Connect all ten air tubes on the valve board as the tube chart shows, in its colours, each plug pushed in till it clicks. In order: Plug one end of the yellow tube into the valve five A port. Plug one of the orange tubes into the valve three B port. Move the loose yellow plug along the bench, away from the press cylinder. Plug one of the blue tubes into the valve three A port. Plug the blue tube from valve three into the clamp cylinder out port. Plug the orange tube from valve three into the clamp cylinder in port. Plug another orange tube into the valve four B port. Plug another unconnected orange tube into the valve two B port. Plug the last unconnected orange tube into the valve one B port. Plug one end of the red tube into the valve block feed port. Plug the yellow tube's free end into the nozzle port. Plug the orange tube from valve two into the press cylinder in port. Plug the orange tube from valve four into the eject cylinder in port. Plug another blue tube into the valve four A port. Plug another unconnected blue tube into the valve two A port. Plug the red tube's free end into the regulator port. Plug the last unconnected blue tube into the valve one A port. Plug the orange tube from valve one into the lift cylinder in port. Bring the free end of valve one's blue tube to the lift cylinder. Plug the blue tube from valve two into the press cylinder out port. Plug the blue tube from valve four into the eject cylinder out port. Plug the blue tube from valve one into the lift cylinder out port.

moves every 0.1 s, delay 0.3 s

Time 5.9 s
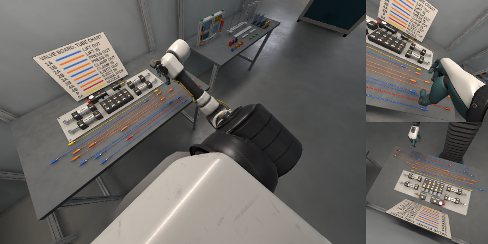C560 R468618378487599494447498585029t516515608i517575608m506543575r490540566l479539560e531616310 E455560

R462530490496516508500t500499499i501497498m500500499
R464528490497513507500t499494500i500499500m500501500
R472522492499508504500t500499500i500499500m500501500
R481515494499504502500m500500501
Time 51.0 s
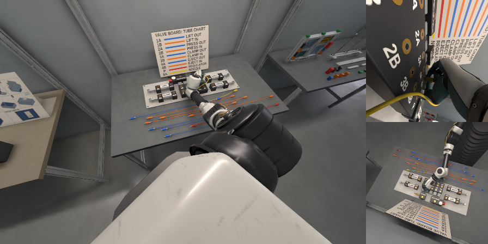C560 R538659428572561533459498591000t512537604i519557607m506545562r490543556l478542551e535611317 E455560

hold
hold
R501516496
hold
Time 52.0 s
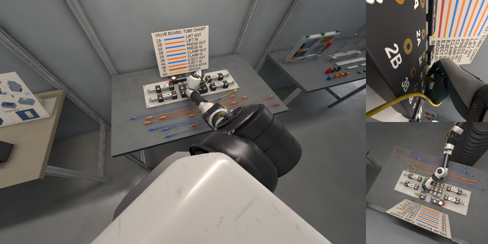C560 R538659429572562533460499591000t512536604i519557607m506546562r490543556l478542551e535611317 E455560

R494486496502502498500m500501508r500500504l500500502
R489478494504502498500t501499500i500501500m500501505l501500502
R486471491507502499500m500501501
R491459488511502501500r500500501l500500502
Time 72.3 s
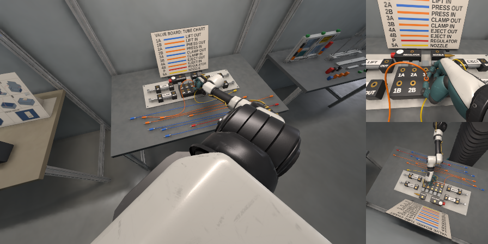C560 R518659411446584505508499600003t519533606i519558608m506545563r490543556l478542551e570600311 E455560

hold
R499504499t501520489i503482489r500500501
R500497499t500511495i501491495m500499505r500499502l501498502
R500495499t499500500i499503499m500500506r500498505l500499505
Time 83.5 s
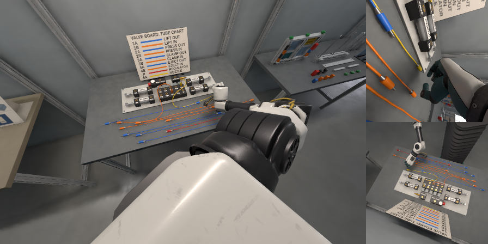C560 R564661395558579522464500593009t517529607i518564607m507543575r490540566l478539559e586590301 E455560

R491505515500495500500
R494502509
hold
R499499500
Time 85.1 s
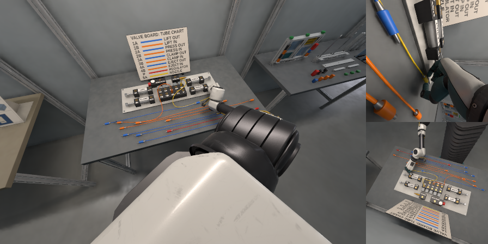C560 R560670403555579527457500590009t517529607i518564607m507543575r490540566l478539559e576603299 E455560

R503502492
R503502492
R503502492
R503503492499500500500
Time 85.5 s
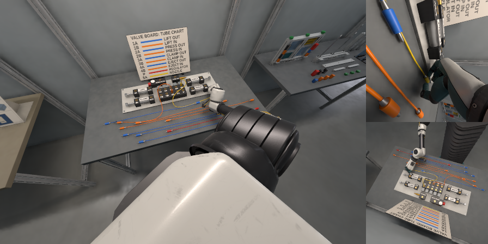C560 R561671401555579527457499590009t517529607i518564607m507543575r490540566l478539559e577602298 E455560

R502501496
R500499498
hold
hold
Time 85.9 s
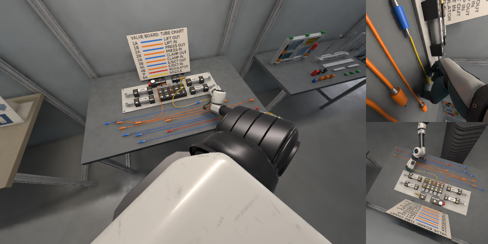C560 R562672398555579527456500590009t517530606i518564608m507543575r490540566l478539559e579601297 E455560

Rt501500500
hold
R499499500500503500500t501504500i501495500
R497500500500508500500
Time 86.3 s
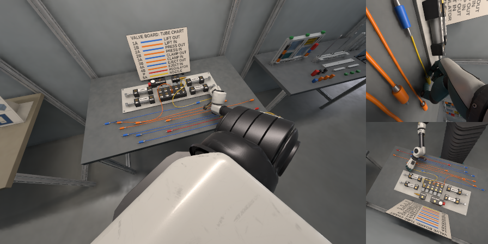C560 R563672398555579527457500590009t517530606i518564608m507543575r490540566l478539559e579601297 E455560

R496500499500513500500t500504500
R496500499500515500500i500495500
R496500499500512499500t500498500i500499500
Rt500500499i500498499m500500498r500500498l501500499
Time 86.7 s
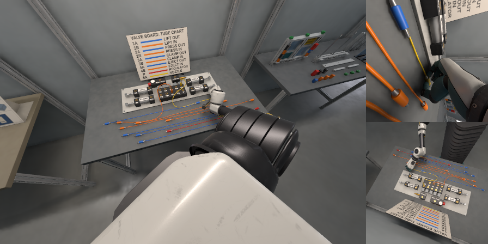C560 R562672398557579522465500594004t517533606i518560607m507543575r490540566l478539559e576604298 E455560

Rt501502498i500498498m500500497r500500497l501500497
Rt501504498i500497499m500500497
Rm500500497r500500497
Rm500500497r500500497l500500498
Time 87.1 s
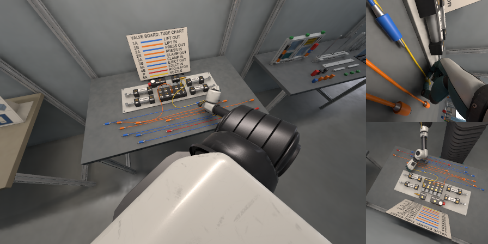C560 R562672398560579516475500597003t517533606i518559607m507543573r490540565l479539558e572607298 E455560

Rt501503499m500500497l500500498
R500499500t501504499i501496499m500500497r500500497l500501498
R505494502t501506497i501493497m500500497l501501498
R513490505t501507497m500500497r500501497l501501498
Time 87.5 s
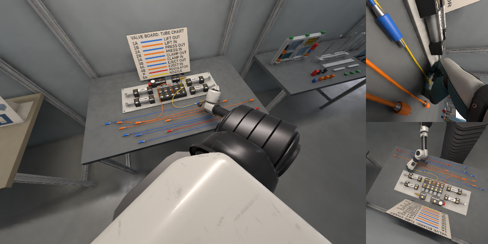C560 R562672398560579516475500597002t517534606i518559607m507543569r490540561l479540555e572607298 E455560

R523486510500501500500t501506497i501494497m500500497l500501498
R532486514t501504498i501496499r500501498
R540489518t500503498m500501499r500501499
R546493520500501500500r500502499
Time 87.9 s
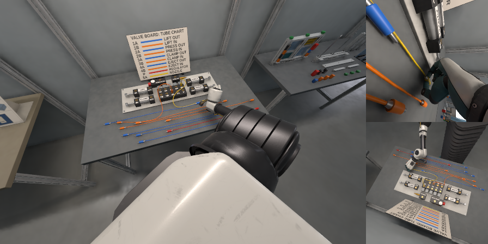C560 R566669399560579515475500597002t518534606i518558607m507543565r490541558l479541552e575603300 E455560

R548497521
R547499521500501500500l500500501
R542503518500501500500t500504498
R536506515t501505498i501495498l501500500
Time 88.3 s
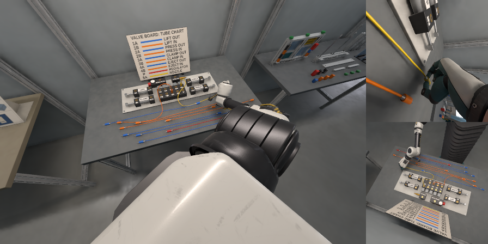C560 R583667407560579514477500597002t517534606i519558608m507544564r490543557l478541552e579596305 E455560

R524508510i501494497m500501499l500500499
R514507505501500500500t501506497r499500499
R505504501t501507496i501493496
Rt500505498i500495498m500500499
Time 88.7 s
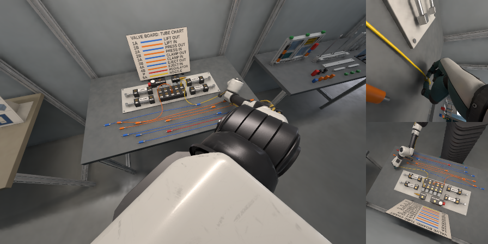C560 R598670413560579513478501598002t518534606i519558608m507545564r490543557l479541552e572598310 E455560

Rt501503498i500497498
Rm500499501r500500501
Rl501500501
hold
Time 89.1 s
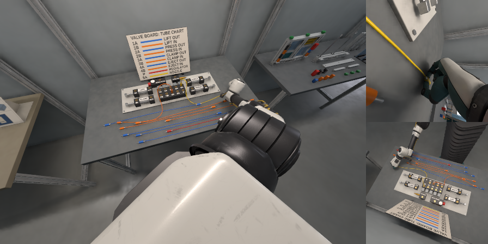C560 R600671414559579514478500597003t518533606i518558608m507545563r489543556l478541551e570599311 E455560

hold
hold
R498497497
hold
R499497498
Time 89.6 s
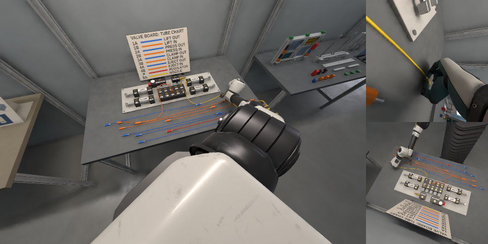C560 R600671414559579514478500597002t518534606i518558607m507544564r490543557l478541552e570599311 E455560

hold
hold
hold
hold
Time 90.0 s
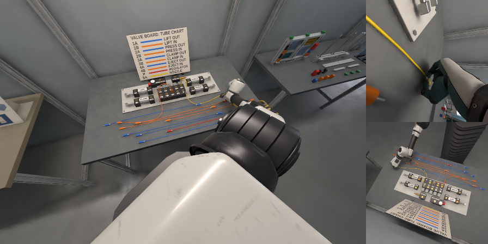C560 R600671414559579514478500597002t518534606i518558607m507544564r490543557l478541552e570599311 E455560

R502497497
R505496495
R510495494
R513495493
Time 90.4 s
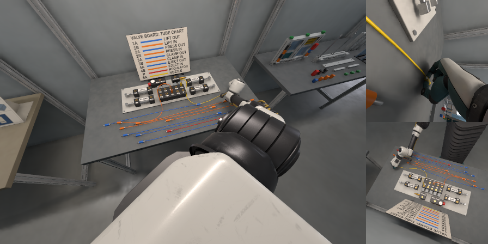C560 R600671413559579514478500598002t518534606i518558607m507544564r490543557l478541552e571599310 E455560

R514497492
R514500491t499503499m500500501
R511500493
R508500494
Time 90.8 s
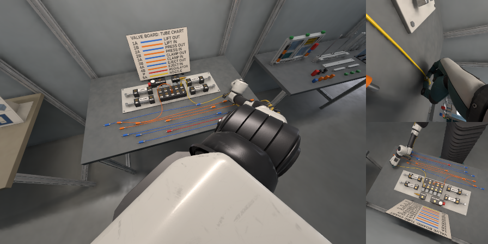C560 R605671411559579514478500597002t518534606i518558607m507544564r490543557l478541552e574597309 E455560

hold
hold
hold
R499496498t500502499i500497499
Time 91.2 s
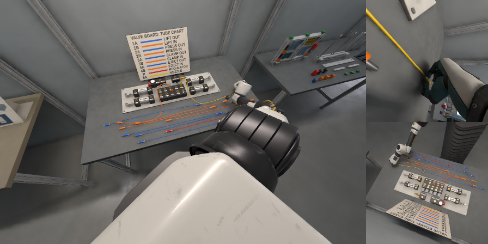C560 R609672410559579514478500597003t517533606i518558607m507544565r490543557l478541552e575597308 E455560

Rt500501500i500499500
R499494498t500499500i500501500
R498494498t500496501i500503500
R497492498499499498500t500495501i500504500
R496491498499498496500t500497500
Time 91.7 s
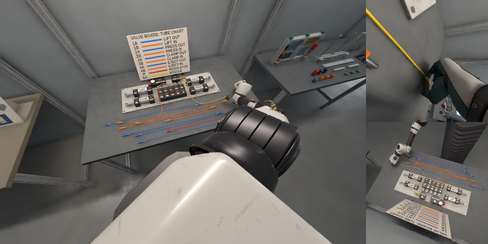C560 R609671410559579514478500597003t517533607i518559608m507544565r490543557l478541552e576596308 E455560

R496487498498496493500i499503500m500499504r500500502l500498502
R494483497497495490500t500501499m500500506r501497504l500498503
R493476497496494485500m500500506r500497504l500499502
R491472496496494482500m500500505r500499502l500500502
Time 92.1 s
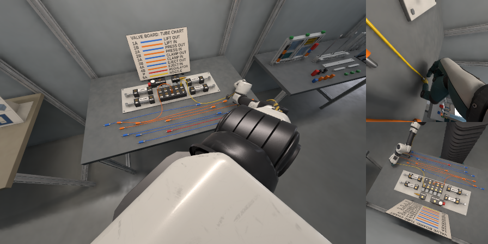C560 R608668409563577514475502597009t517529607i518563608m507544566r490543558l478541553e578594307 E455560

R491468497497494480500r500500502
R489467496498494480500r500500502l501500502
R485467494499495480500r500499503
R479467492500496480500m500500501r500500502l501500502
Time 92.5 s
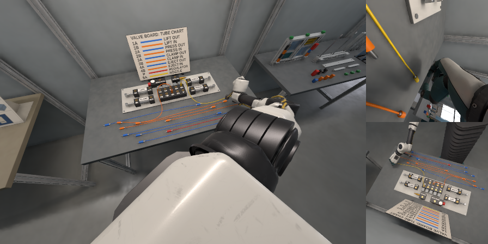C560 R606658409577562517469513594009t517529607i518564608m507543573r490540562l478540556e584587307 E455560

R467472487502497483500r500500502l500500502
R454477483504497487500
R445486480506499495500r500500501l500500502
R444494479506501502500
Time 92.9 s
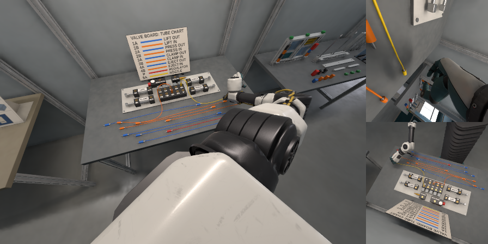C560 R599646406589540522468521592009t517529607i518564608m507543574r490540565l479540558e588581307 E455560

R444502479506502508500
R444507479506503511500
R444510480505503513500
R444512480504504514500
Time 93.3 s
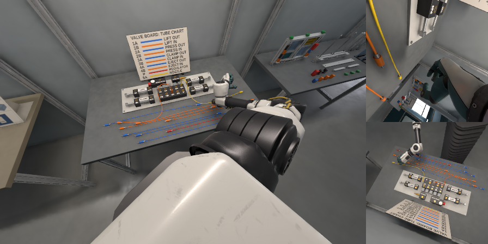C560 R578643399589538525468514594009t517529607i518564608m507543574r490540566l479539560e585591302 E455560

R444513480503504516500
R444514479502504517500
R445515480500504518500
R446516481499504518500
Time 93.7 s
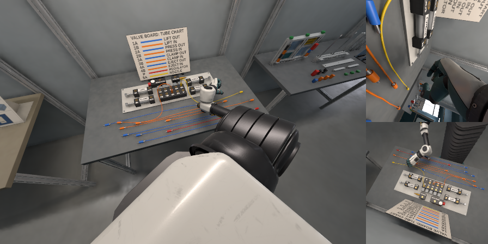C560 R556649391582553523471502596009t517529607i518564608m507543574r490540566l479539560e573608295 E455560

R452519483497503516500
R459521485496502514500
R473522490495502511500
R484520494495501508500
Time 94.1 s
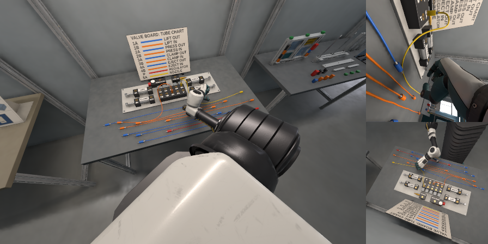C560 R535656384568571519476497597009t517529607i518564608m507543574r490540566l479539560e558619289 E455560

R493513497
hold
hold
hold
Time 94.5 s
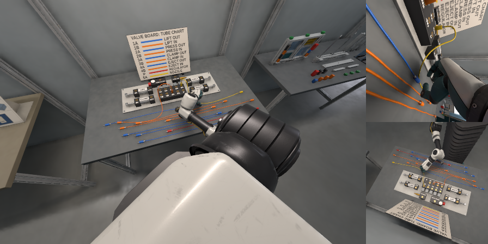C560 R527664381560579514478500597009t517529607i518564608m507543574r490540566l479539560e552622287 E455560

hold
R500499500
R501499500
hold
R500499500
hold
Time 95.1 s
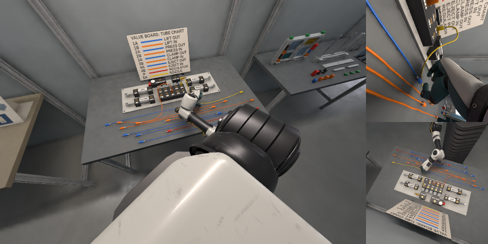C560 R528664381560579514478500597009t517529607i518564608m507543574r490540566l479539560e552622287 E455560

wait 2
R499504499
R499510498
R499515498
R499514499
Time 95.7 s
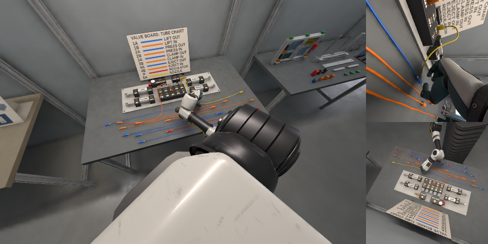C560 R528665381560579514478500597009t517529607i518564608m507543574r490540566l479539560e552622287 E455560

R499511500
R499508500
hold
hold
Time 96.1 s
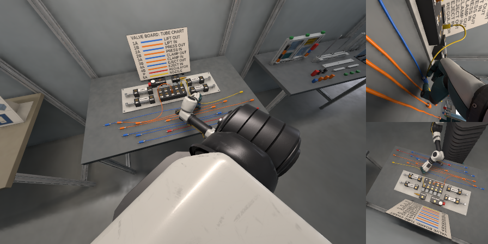C560 R528671381560579514478500597009t517529607i518564608m507543574r490540566l479539560e550623286 E455560

Ri500501501
hold
hold
hold
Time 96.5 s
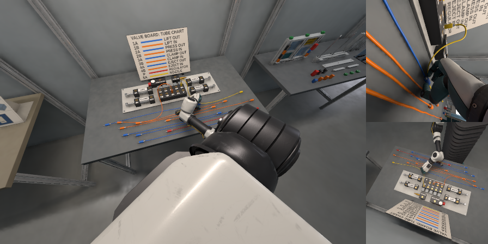C560 R528672381560579514478499597009t517529607i518564607m507543574r490540566l479539560e550623286 E455560

Rt500505500i500496501
hold
Ri500495500
Ri501494500
Rt500501500i501494499
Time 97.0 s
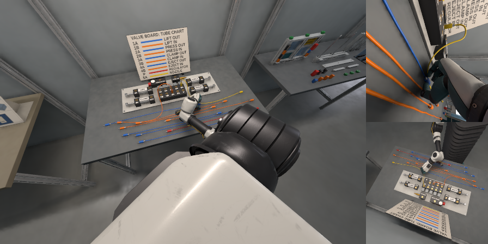C560 R527671381560579514478499597005t517533607i518563608m507543574r490540566l479539560e550623286 E455560

Rt500498500i500498499
Rt501501499i501496498m500500499r500500499l500500499
Rt501503498i501494497m500500497r500500497l500500497
Rl501500497
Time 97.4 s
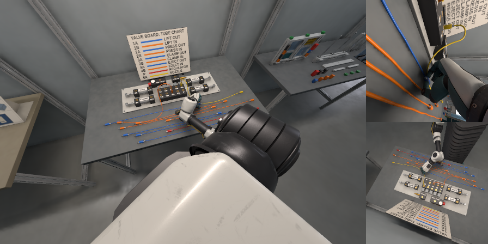C560 R527671381560579515478499597003t517534607i518560609m507543574r490540566l479539560e550623286 E455560

Ri501495498m500500497r500500497
Rm500500497r500500497l501501498
Rm500500497l500500498
Rm500500497r500500497l500500498
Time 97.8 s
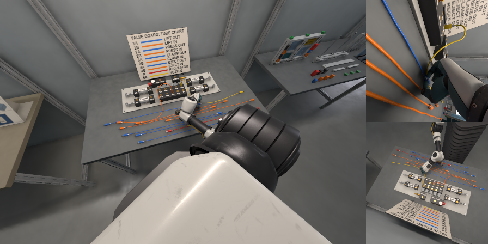C560 R527671381560579514478499597002t518535606i518559608m507543571r490540562l479540557e550623286 E455560

R500500498t500504498i501494497m500500497r500501498l500500498
R500493498t501508496i502490495
R497484499t501511494i502487493m500501498r500501498l500501498
R485477502m500501498
R470479504t501512494m500501498r500501498l500501498
R460491505m500501498
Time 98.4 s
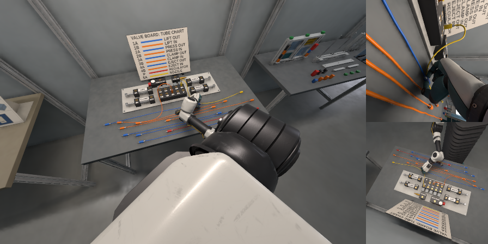C560 R528670381560579514478500597002t518534606i518559608m507543566r490541559l479540554e550623286 E455560

R459505505l500501499
R472516503r499501499
R488519501
R499514499
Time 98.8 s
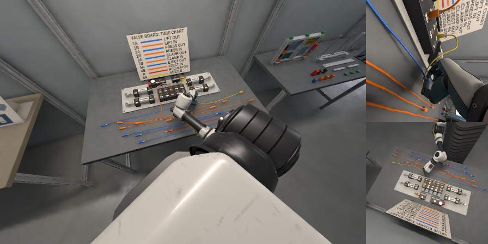C560 R517665383560579514478500597002t518534606i518559608m507545564r490541557l478541552e537626288 E455560

hold
hold
R499499498
R499499499
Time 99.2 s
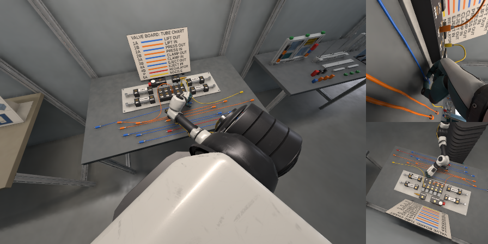C560 R512671383560579514478500597002t518534606i518559608m507545563r490542556l478542551e533626287 E455560

R499498499t500506497i501493497
R500497498t501500500i500499500
R500498497t500498500i500502500
R500501498t500495501i499505500
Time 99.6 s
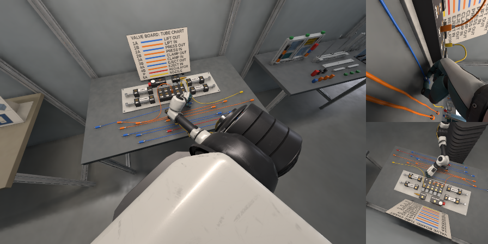C560 R512671383560579514478500597002t518534606i518559608m507545563r490542556l478542551e533626287 E455560

R499503499t500495500
Rt500497500i500504500m500499502r500499501l500499501
Rt500499500m500499504r500499502
Ri500502500m500499503l500500501
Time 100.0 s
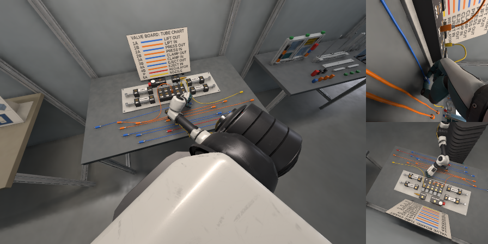C560 R512672383560579514478500597007t518531607i518562608m507545563r490542556l478542551e533626287 E455560

Rr500500502l501500501
Rl501500501
hold
Rt500505500i500496500m499500508r500499507l501498507
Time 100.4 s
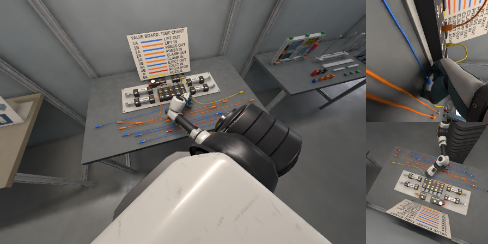C560 R512672383560579514478500597009t518530606i518564608m507544567r490541558l478541552e533626287 E455560

R499500500
R499501501i500495500
Ri500495500
Rt500497500i500498500
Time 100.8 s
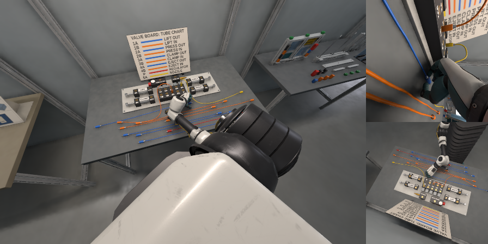C560 R512672383560579514478500597006t517532606i518563608m506543571r490540563l479540557e533626287 E455560

Rt500499499i500499499m500500499l500500499
Rt501501498i501498498m500500497r500500497l500500497
hold
Rt500503499i500497499m500500497r500500497l501500497
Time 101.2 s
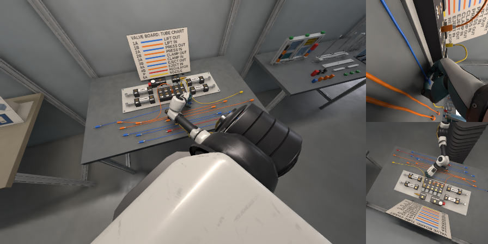C560 R512672384560579514478500597004t517533606i518560608m506544574r490540566l479539560e533626287 E455560

Rt500502500i500497500m500500497r500500497l501501498
Rm500500497l501501498
R500499499m500500497r500500497l500500498
Ri500496499m500500497l500500498
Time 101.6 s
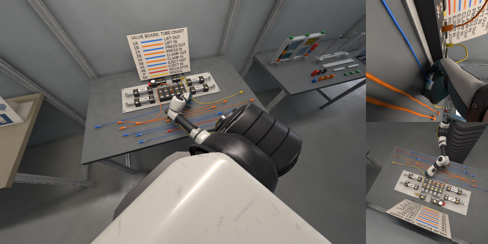C560 R512672383560579514478500597002t518534605i518560606m506544571r490540563l479539556e533626287 E455560

R500498499t500502499m500500497r500501498l500500498
R500497499
Rm500501498r500501499l500501499
Rt500501500i500498499m500501500r500501500l500501500
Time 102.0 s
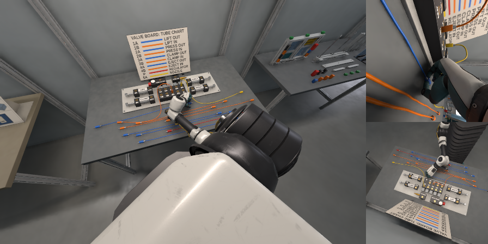C560 R512672383560579514478500597002t518534606i518559607m506544567r490540559l479540554e533626287 E455560

Rm500500502l500500501
Rr500500501
Rr500500501
R500497499t500502499i501497499m500500502r500500501l501500501
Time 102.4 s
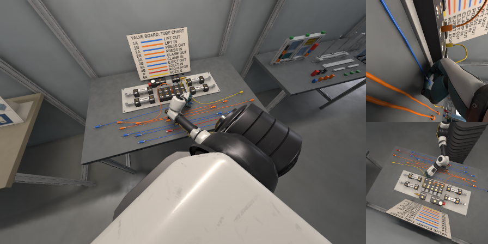C560 R512672383560579514478500597003t518534606i518559607m506545565r490541559l478541553e533626287 E455560

R500491499t500505497i501494497m500500501
R500484499500501501500t501509496i502491496m500500499r500501499l500501499
R499473499501504505500i502491495m500500497r500501498
R499465499502507509500t501510496i502490495r500501497l500501498
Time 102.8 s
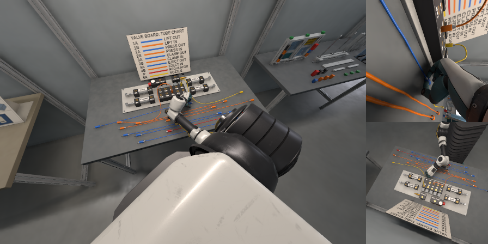C560 R512671383560579514478500597002t518534606i518559607m506544568r490541560l479540554e533626287 E455560

R499458500504509513500m500500497l500501498
R498457501504511515500m500501498r499501498
R495458503505512517500
R491462505505513518500
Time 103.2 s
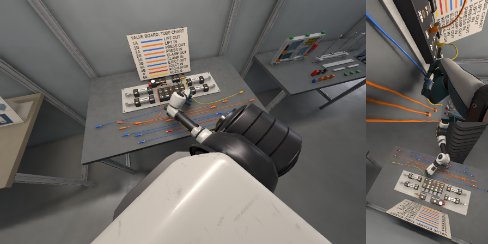C560 R512661383554583512484497599002t518534606i519558608m506544565r490542558l478541553e537625289 E455560

R487467508505512517500m500500499
R484471512504512517500
R481477515504512517500
R479482517505512517500
